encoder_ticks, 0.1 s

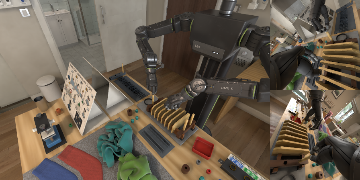R joints 63 51 -86 115 59 -41 14, 438 -84 165, 4 7 -100, 56 82 8, 3, tips 13 31 104, 20 44 105, 5 49 105, -8 36 47, -17 33 46. L joints 79 44 -106 115 47 -43 45, 442 71 158, 0 0 -100, -72 70 0, 28, tips 13 -19 105, 20 -59 106, 6 -60 105, -9 -34 55, -18 -32 50. Torso joints 816. Base. Camera 917 368 734, -46 -61 -65, -79 61 -2
2765,2628,1068,3355,2723,1577,2206,3,13,31,104,20,44,105,5,49,105,-8,36,47,-17,33,46,2947,2553,846,3358,2581,1559,2556,28,13,-19,105,20,-59,106,6,-60,105,-9,-34,55,-18,-32,50,816,0,0,2048

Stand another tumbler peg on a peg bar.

2757,2623,1065,3350,2708,1580,2211,0,13,43,100,19,40,103,5,42,102,-9,36,46,-17,33,46,2946,2554,846,3358,2580,1559,2557,28,13,-19,105,20,-59,106,6,-59,105,-9,-34,54,-18,-32,50,816,0,0,2048
